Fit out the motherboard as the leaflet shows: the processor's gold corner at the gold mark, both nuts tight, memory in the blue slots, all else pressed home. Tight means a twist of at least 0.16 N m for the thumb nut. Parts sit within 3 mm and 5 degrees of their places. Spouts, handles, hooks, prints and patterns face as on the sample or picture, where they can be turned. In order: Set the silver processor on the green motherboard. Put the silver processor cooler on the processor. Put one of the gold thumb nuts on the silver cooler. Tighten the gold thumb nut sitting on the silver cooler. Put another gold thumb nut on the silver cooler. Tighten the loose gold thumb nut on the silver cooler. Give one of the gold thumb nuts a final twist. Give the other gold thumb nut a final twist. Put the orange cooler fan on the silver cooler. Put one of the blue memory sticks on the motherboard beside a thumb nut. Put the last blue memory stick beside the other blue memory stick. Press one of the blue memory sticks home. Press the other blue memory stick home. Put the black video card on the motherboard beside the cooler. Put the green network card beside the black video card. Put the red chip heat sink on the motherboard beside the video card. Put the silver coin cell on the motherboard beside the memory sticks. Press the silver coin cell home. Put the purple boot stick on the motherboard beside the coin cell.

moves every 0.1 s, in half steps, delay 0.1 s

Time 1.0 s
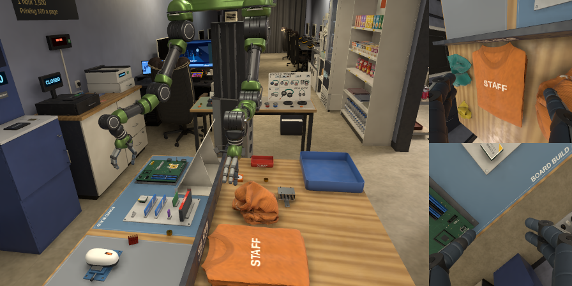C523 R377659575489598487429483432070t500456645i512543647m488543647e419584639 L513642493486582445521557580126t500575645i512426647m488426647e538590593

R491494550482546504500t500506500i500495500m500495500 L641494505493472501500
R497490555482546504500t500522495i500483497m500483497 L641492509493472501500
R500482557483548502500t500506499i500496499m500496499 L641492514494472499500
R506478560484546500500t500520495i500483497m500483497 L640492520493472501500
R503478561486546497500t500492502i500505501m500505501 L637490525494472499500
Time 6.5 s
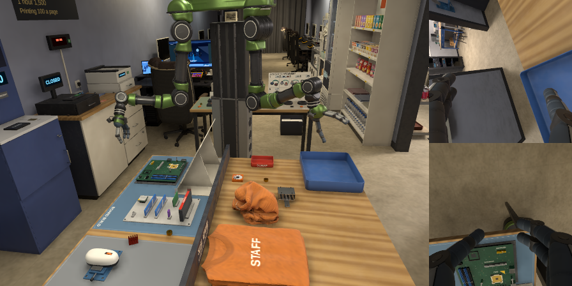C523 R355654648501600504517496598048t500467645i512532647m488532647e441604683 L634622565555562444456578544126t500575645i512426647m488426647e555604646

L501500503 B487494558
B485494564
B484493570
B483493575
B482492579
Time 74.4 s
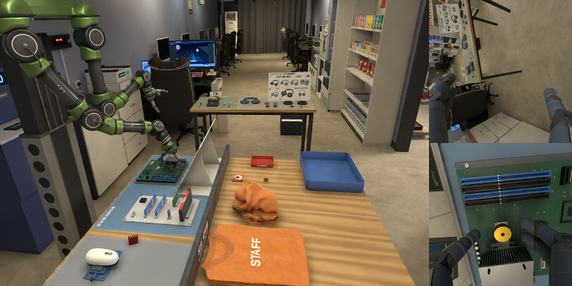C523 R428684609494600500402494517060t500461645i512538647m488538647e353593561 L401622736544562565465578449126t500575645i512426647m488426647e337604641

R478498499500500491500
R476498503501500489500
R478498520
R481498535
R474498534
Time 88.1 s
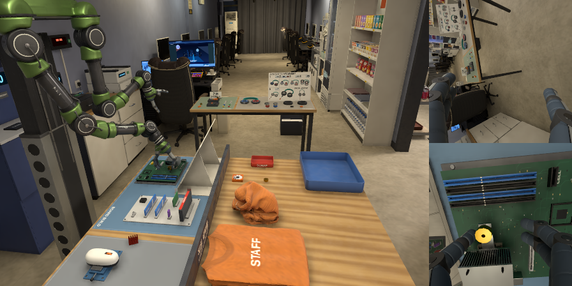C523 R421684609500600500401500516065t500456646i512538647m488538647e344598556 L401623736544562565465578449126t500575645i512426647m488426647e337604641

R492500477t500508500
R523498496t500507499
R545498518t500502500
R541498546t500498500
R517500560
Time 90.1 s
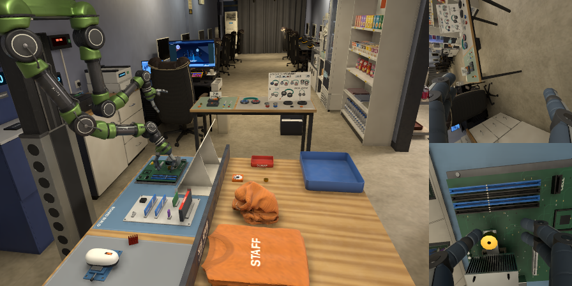C523 R423684608499600500401500517058t500463646i512538647m488538647e346597557 L400622736544562565465578449126t500575645i512426647m488426647e337604641

hold
hold
hold
hold
hold
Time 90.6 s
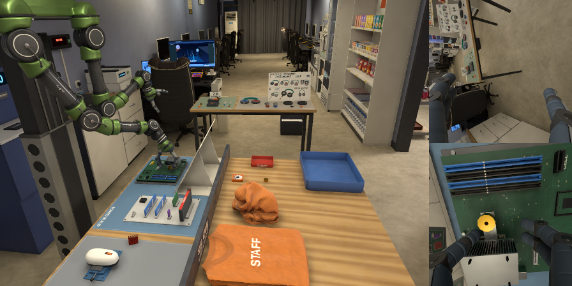C523 R424684614500600500401500516060t500461645i512538647m488538647e349594562 L400622736544562565465578449126t500575645i512426647m488426647e337604641

R484500500
R473500499
R475500488499500497500
R487498474
R493498462
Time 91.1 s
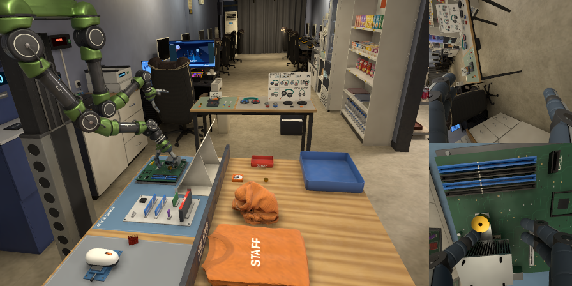C523 R421684614500600500401500516060t500461646i512538647m488538647e347596561 L401622736544562565465578449126t500575645i512426647m488426647e337604641

R493500455
R481502455
R473500462t500505500
R476500469t500507500
R492500477t500508500
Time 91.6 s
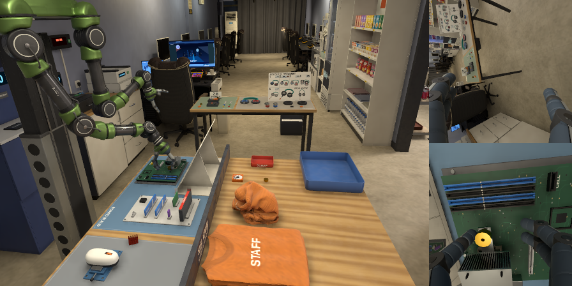C523 R420684608501600500401501516066t500456646i512538647m488538647e342599555 L401622736544562565465578449126t500575645i512426647m488426647e337604641

R523500496t500508500
R546498516t500503500
R540498543t500499500
R517498560t500497500
R488498551
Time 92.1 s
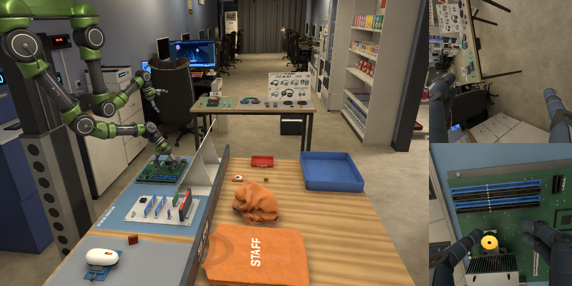C523 R424684608501600500401501517058t500463646i512538647m488538647e346597557 L400622736544562565465578449126t500575645i512426647m488426647e337604641

R468498528
R471498498
R486498476
R495498463
R493500455
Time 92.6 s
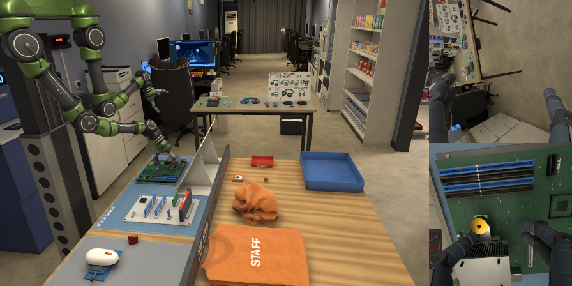C523 R421684614501600500401501516061t500460646i512538647m488538647e346596560 L400622736544562565465578449126t500575645i512426647m488426647e337604641

R480502457
R472502464t500506499
R478500470t500507499
R492500477t500508499
R523498496t500508500
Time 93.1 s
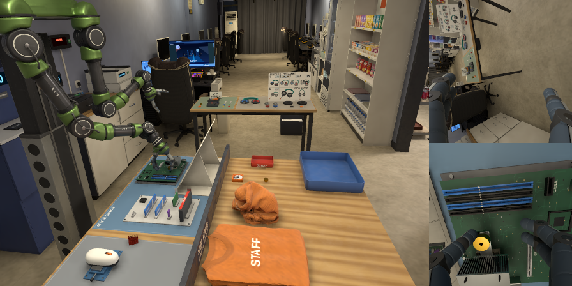C523 R419684606501600500401501516064t500457645i512538647m488538647e341599554 L401622736544562565465578449126t500575645i512426647m488426647e337604641

R546498516t500502500
R540498543t500498501
R517500560
R487498552t500498500
R468498528
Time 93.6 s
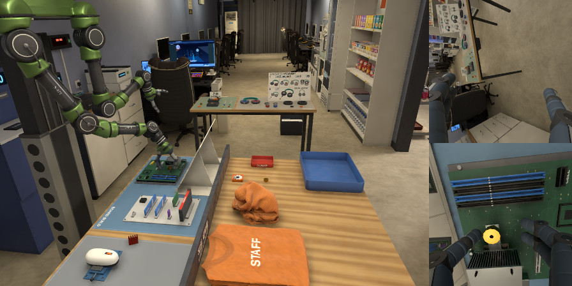C523 R424684610500600500401501517059t500462646i512538647m488538647e348596559 L401623736544562565465578449126t500575645i512426647m488426647e337604641

R471498498
R486498476
R495498463
R493500455
R481502455
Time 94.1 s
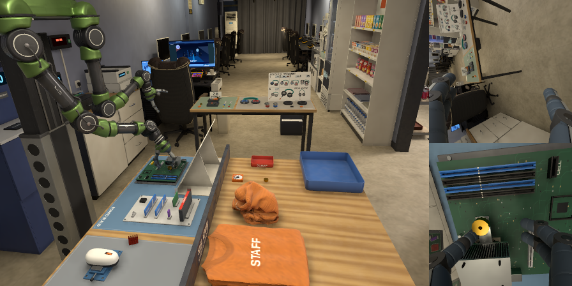C523 R421684612501600500401501516063t500458646i512538647m488538647e346597559 L400622736544562565465578449126t500575645i512426647m488426647e337604641

R473500462t500506500
R476500469t500507500
R492500477t500508500
R523498496t500507500
R546498516t500501500
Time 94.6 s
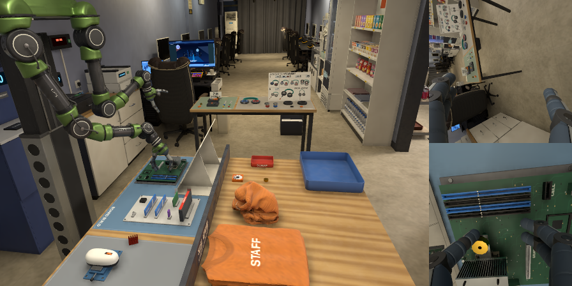C523 R418684605501600500401501517060t500461646i512538647m488538647e341599553 L400622735544562565465578449126t500575645i512426647m488426647e337604641

R541498546t500498500
R517500560
R487500552t500498500
R468498528
R471498498
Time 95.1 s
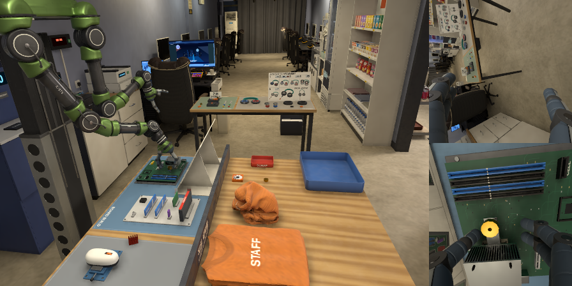C523 R424684613500600499401501516060t500462646i512538647m488538647e348595561 L401623736544562565465578449126t500575645i512426647m488426647e337604641

R486498476
R495498463
R493500455
R480502457t500504500
R473500462
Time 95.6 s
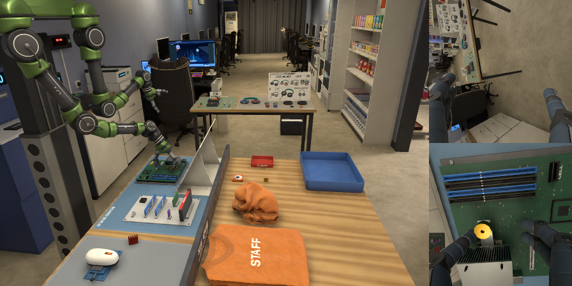C523 R421684611501600500401501516065t500457646i512538647m488538647e345597558 L401622736544562565465578449126t500575645i512426647m488426647e337604641

R476500469t500507500
R492498477t500508499
R523498496t500507499
R546498516t500501500
R542500544t500498501
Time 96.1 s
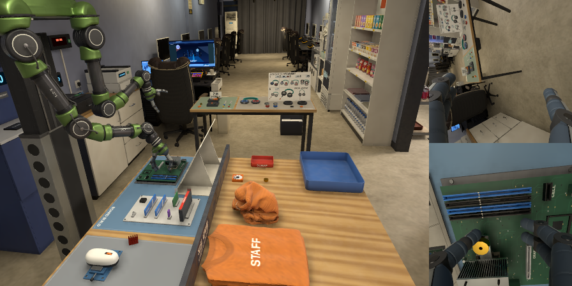C523 R419684605501600500401501516058t500463645i512538647m488538647e341599553 L400622736544562565465578449126t500575645i512426647m488426647e337604641

R517500560
R487498552t500498500
R468498528
R471498498
R484498475
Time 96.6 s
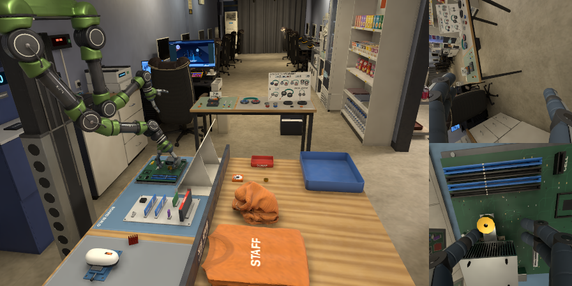C523 R423684614501600499401501517061t500461646i512538647m488538647e348595561 L401623736544562565465578449126t500575645i512426647m488426647e337604641

R495498463
R493500455t500502500
R480502457t500505500
R472500464
R478500470t500507500
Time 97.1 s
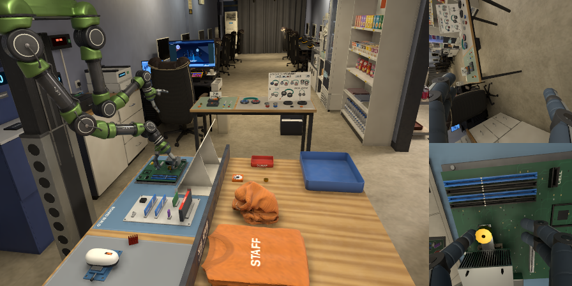C523 R421684609501600500401501516065t500456646i512538647m488538647e343598556 L401623736544562565465578449126t500575645i512426647m488426647e337604641

R492500477t500508499
R523498496t500508499
R546498516t500502500
R542498544t500498500
R520500559
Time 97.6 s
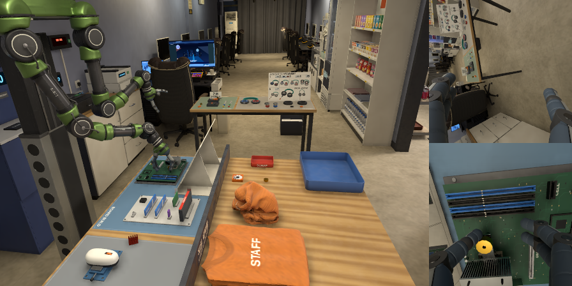C523 R421684606501600500401501517057t500464645i512538647m488538647e343598555 L400622736544562565465578449126t500575645i512426647m488426647e337604641

R502498551
Rt500499500
hold
hold
hold
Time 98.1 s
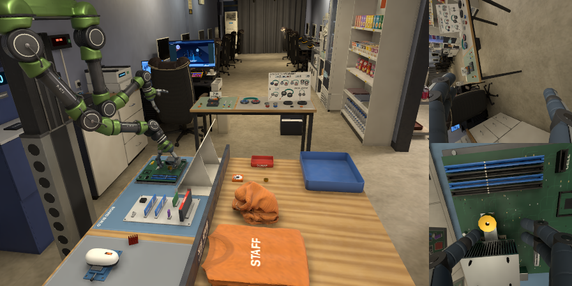C523 R424684614501600499401501517060t500461645i512538647m488538647e349594562 L401622736544562565465578449126t500575645i512426647m488426647e337604641

hold
R498486499
R497470501500498500500t500504500i500496500m500496500
R491444504500492500500t500511500i500488500m500488500
R483422511502484501500t500504499i500496499m500497499
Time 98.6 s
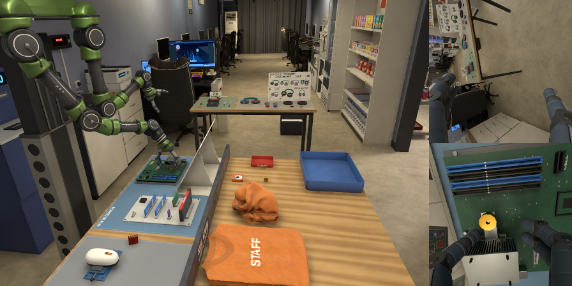C523 R424683614501600499401501516059t500462645i512537647m488538647e348595562 L401622736544562565465578449126t500575645i512426647m488426647e337604641

R472408519502472501500t500520495i500485497m500485497
R463402525501460503500t500504501i500495500m500495500
R459404528499454502500t500515496i500487497m500487497
R459408528499454502500t500496502i500501501m500501501
R466424525500462500500i500503501
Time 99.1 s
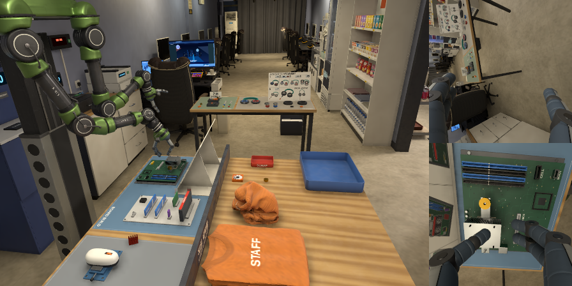C523 R419666618500600500400500497029t500478644i512523646m488524645e342598556 L400622736544562565465578449126t500575645i512426647m488426647e337604641

R472444517500472500500
R484466509502482501500
hold
R496494500t500499500
R496498498500500500500
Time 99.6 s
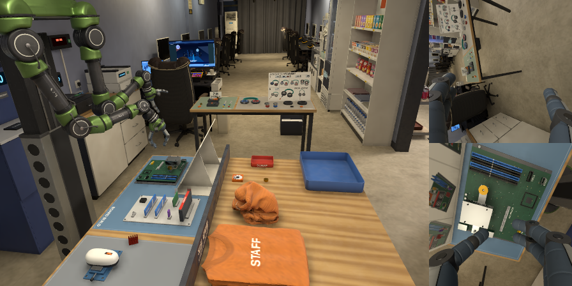C523 R414655622500600500403500477035t500474645i512526646m488526646e339600554 L400622736544562565465578449126t500575645i512426647m488426647e337604641

hold
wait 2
R498500499
hold
B497504497
B491512493
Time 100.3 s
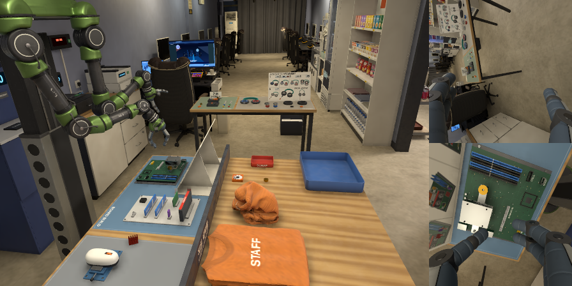C523 R414655622500600500403500477036t500473645i512526646m488526646e339600554 L401622736544562565465578449126t500575645i512426647m488426647e337604641

B484521487
B478529482
B472536478
B467543474
B464548471
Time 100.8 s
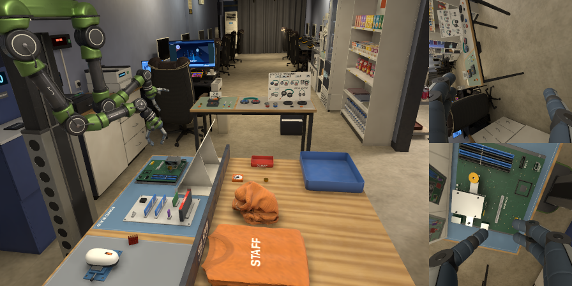C523 R408655631500600500401500483036t500473645i512526646m488526646e330600566 L401622745548562562462579451126t500575645i512426647m488426647e333604653

B462552468
B460554466
B459555466
B459555466
B461553467
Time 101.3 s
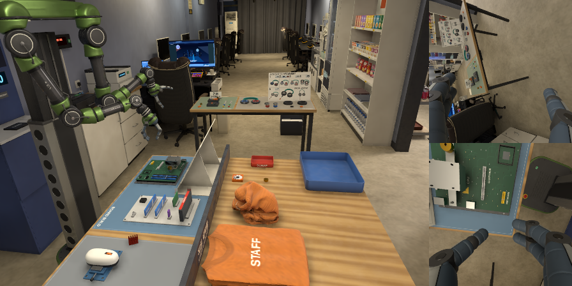C523 R397655651500600500400500495036t500473645i512526646m488526646e312600595 L404622765555562556456578456126t500575645i512426647m488426647e326604681

B463550469
B466545472
B470540476
B475533480
B481525484
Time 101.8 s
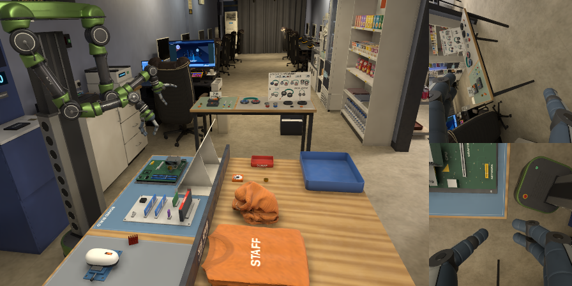C523 R390655669500600500400500506036t500473645i512526646m488526646e299600623 L409622782561562550452578460126t500575645i512426647m488426647e322604707

B487516489
B494508495
B498505497
B498511495
B495521489
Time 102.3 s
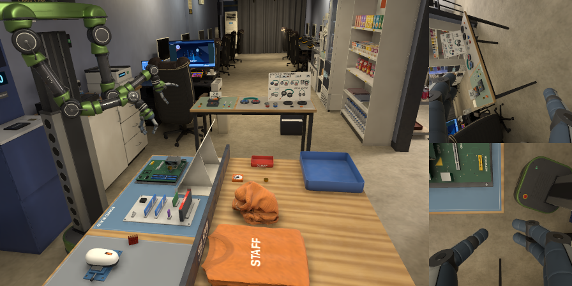C523 R388655673500600500400500509036t500473645i512526646m488526646e295600632 L411622785562562548451579462126t500575645i512426647m488426647e321604715

B493532484
R498498515 B491541479
B489549476
B488554473
B488557472
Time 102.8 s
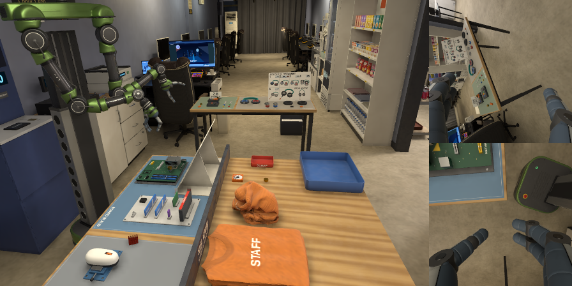C523 R394655686500600500401500516036t500473645i512526646m488526646e298600649 L424622796565562543449578465126t500575645i512426647m488426647e329604730

B488557471
B488556471
B489553472
B490549475
B491543479
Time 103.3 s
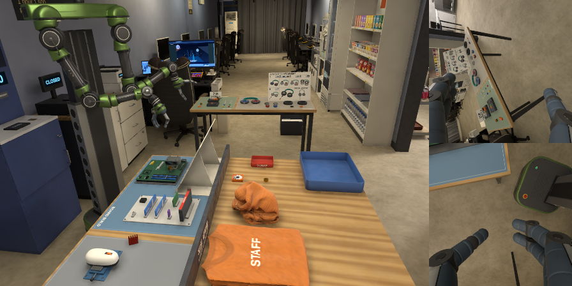C523 R404655702500600500404500526036t500473645i512526646m488526646e304600676 L445622809570562536445578471126t500575645i512426647m488426647e343604754

B492535483
B494526487
B497515492
B499506496
B501506496
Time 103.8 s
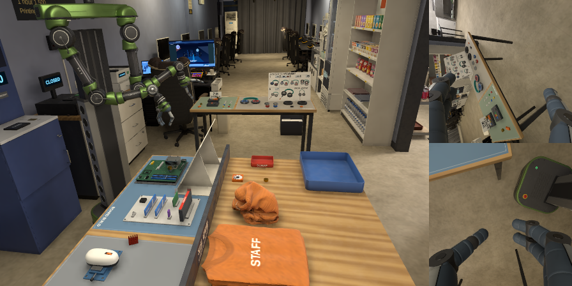C523 R409655711499600500405500531036t500473645i512526646m488526646e309600691 L456623815571562532444578474126t500575645i512426647m488426647e352604766

B502515492
B503526487
B504536483
B506544479
B507551476
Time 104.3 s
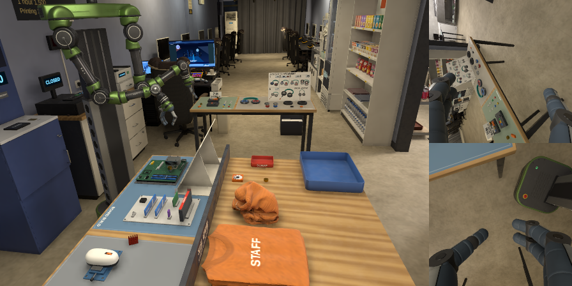C523 R416654713500600501406500535036t500473645i512526646m488526646e315600698 L467622815573562530443579477126t500575645i512426647m488426647e361604771

B508555473
B509557471
B509557471
B509556472
B508553473
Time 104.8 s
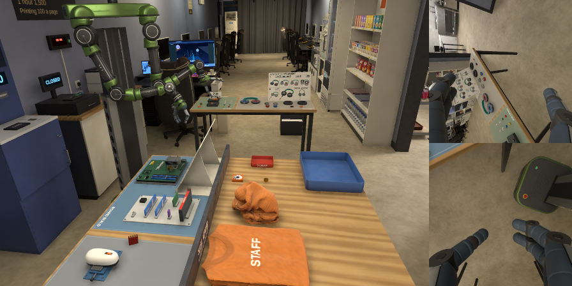C523 R437655721500600500410500544036t500473645i512526646m488526646e333600715 L499622817575562522440578482126t500575645i512426647m488426647e387604783

B507549475
B506543478
B505536482
B504527487
B502517492
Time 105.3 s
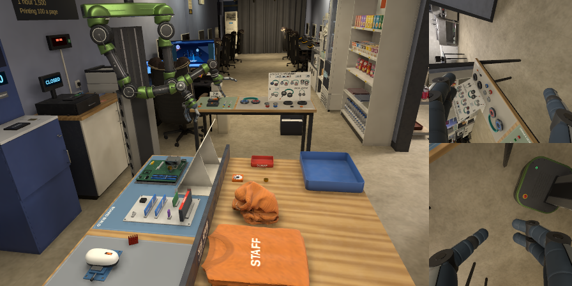C523 R454655725499600500414499552036t500473645i512526646m488526646e350600728 L523623816577562516439578487126t500575645i512426647m488426647e410604792

B501507496
B503506496
B508514492
B513525486
B519536480
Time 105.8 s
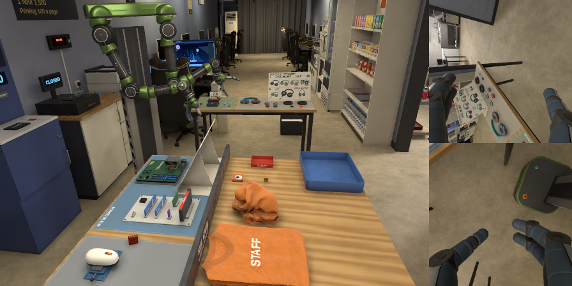C523 R457654724500600500416500554036t500473645i512526646m488526646e356600731 L528621813578561514440579489126t500575645i512426647m488426647e417604793

B524545476
B527551473
B529554470
B530555469
B530555469
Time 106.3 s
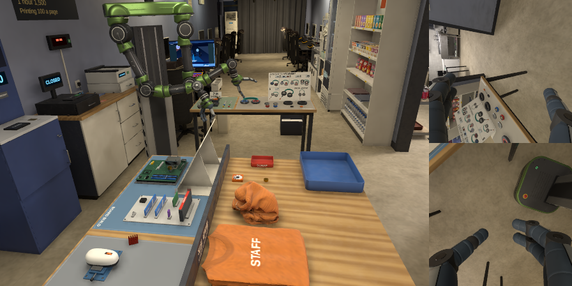C523 R482655718500600500421499562036t500473645i512526646m488526646e379600734 L562623800578562506438578495126t500575645i512426647m488426647e445604790

B529552470
B526547473
B522541477
B517533482
B512524487
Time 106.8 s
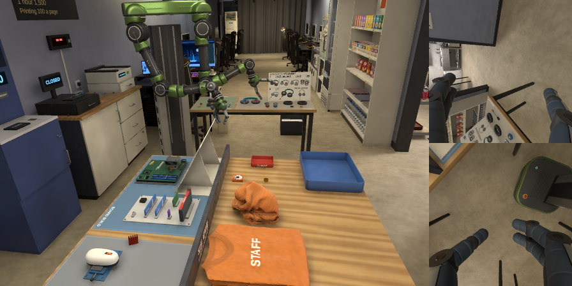C523 R504655708499600501428499569036t500473645i512526646m488526646e404600735 L592623782578562498438578501126t500575645i512426647m488426647e475604784

B507513493
B503505497
B503504497
B506510494
B511518490
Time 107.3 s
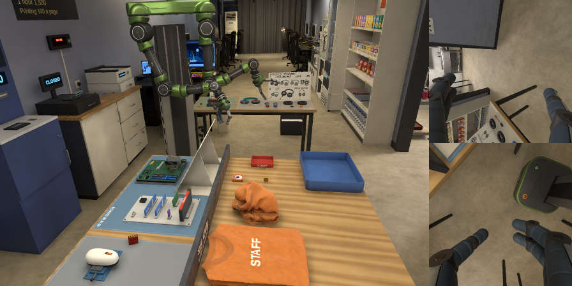C523 R507654706500600500430500571036t500473645i512526646m488526646e410600735 L597622777579562496438579502126t500575645i512426647m488426647e483604781

B515524487
B518530483
B521535480
B524540478
B528543475
